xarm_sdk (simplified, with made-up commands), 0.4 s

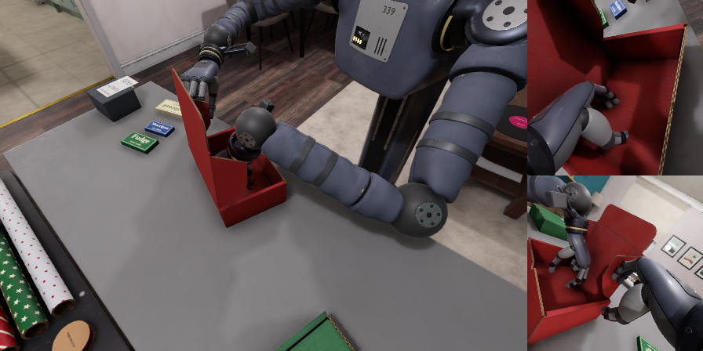R 523 -135 132, 37 43 -82, 59 58 57, 53, tips 15 13 124, 24 82 125, 7 80 125, -10 40 66, -21 39 60. L 528 27 22, -13 9 -99, -65 74 15, 52, tips 15 -14 124, 24 -80 125, 6 -81 125, -10 -40 67, -22 -39 60. Base. Camera 659 429 526, -30 -58 -75, -86 50 -5
right.set_servo_cartesian([523.1, -135.1, 131.8, 145.5, -2.3, 136.2])
right.set_gripper_position(467)
right.move_thumb(15.1, 13.2, 124.4)
right.move_index(24.0, 81.6, 125.1)
right.move_middle(6.5, 80.3, 125.5)
right.move_ring(-10.1, 40.3, 66.1)
right.move_little(-21.2, 39.4, 59.7)
left.set_servo_cartesian([528.2, 26.8, 22.4, 171.2, -2.3, -138.6])
left.set_gripper_position(458)
left.move_thumb(15.4, -13.6, 124.4)
left.move_index(23.7, -80.0, 125.4)
left.move_middle(6.3, -80.6, 125.1)
left.move_ring(-9.7, -39.7, 66.5)
left.move_little(-21.7, -38.9, 59.5)
base.move(0.0, 0.0, 0.0)

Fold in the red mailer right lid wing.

right.set_servo_cartesian([531.7, -104.0, 129.5, 141.4, -0.6, 121.4])
right.set_gripper_position(471)
right.move_thumb(15.1, 13.0, 124.3)
right.move_index(24.8, 83.4, 125.2)
right.move_ring(-10.2, 40.4, 65.4)
right.move_little(-21.5, 39.5, 59.0)
left.set_servo_cartesian([525.7, 29.1, 11.2, 169.0, -3.1, -138.7])
left.set_gripper_position(481)
left.move_thumb(15.3, -14.2, 124.4)
left.move_index(23.7, -80.2, 125.4)
left.move_middle(7.1, -86.2, 128.0)
left.move_little(-20.7, -38.9, 59.5)
